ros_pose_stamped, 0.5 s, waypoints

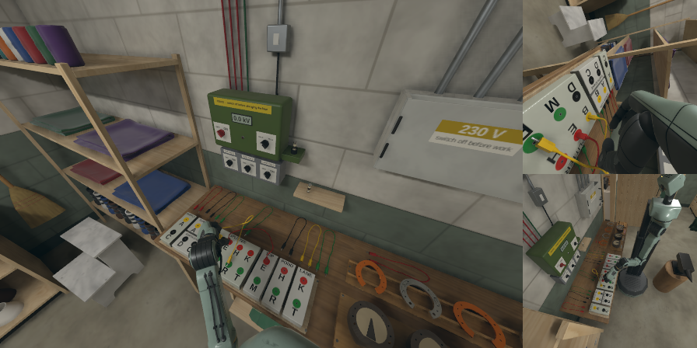R 426 -378 156, -13 -67 -73, 99 -12 -7, 10, tips 22 36 129, 23 77 131, 8 52 89, -13 49 79. Base. Head -62 38. Camera 71 -76 839, 37 -70 -62, -88 -47 0
pose: {position: {x: 0.4257, y: -0.3778, z: 0.1559}, orientation: {x: 0.689, y: 0.625, z: -0.295, w: 0.218}}
gripper: {position: 0.0100}
thumb: {thumb_x: 0.0225, thumb_y: 0.0357, thumb_z: 0.1290}
index: {index_x: 0.0234, index_y: 0.0773, index_z: 0.1308}
middle: {middle_x: 0.0075, middle_y: 0.0523, middle_z: 0.0890}
ring: {ring_x: -0.0134, ring_y: 0.0487, ring_z: 0.0794}
base: {forward: 0.0000, left: 0.0000, turn_left: 0.000}
head: {pan: -1.083, tilt: 0.664}

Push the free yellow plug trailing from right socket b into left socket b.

pose: {position: {x: 0.3781, y: -0.3719, z: 0.1314}, orientation: {x: 0.675, y: 0.719, z: -0.119, w: 0.120}}
gripper: {position: 0.0099}
thumb: {thumb_x: 0.0225, thumb_y: 0.0358, thumb_z: 0.1290}
index: {index_x: 0.0233, index_y: 0.0769, index_z: 0.1306}
middle: {middle_x: 0.0075, middle_y: 0.0525, middle_z: 0.0892}
ring: {ring_x: -0.0134, ring_y: 0.0487, ring_z: 0.0787}
